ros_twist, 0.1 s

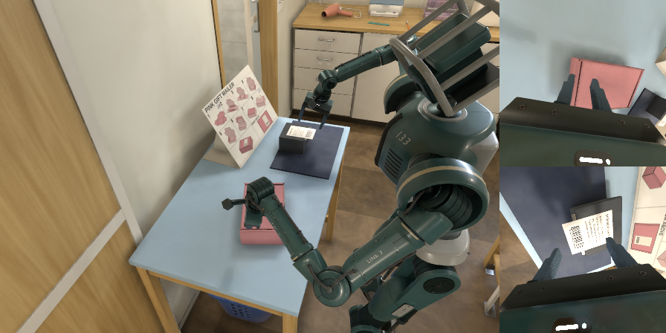R 373 -460 142, 27 -4 -96, 95 -15 27, 84. L 523 104 134, 26 -27 -93, 8 -95 30, 30. Base. Camera 317 850 1019, 19 -74 -65, -98 -20 -6

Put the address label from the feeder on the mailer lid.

right_twist: {linear: {x: 0.010, y: 0.000, z: -0.030}, angular: {x: 0.00, y: 0.00, z: 0.00}}
right_gripper: {position: 0.084}
left_twist: {linear: {x: 0.000, y: 0.000, z: 0.000}, angular: {x: 0.00, y: 0.00, z: 0.00}}
left_gripper: {position: 0.030}
cmd_vel: {linear: {x: 0.000, y: 0.000}, angular: {z: 0.00}}
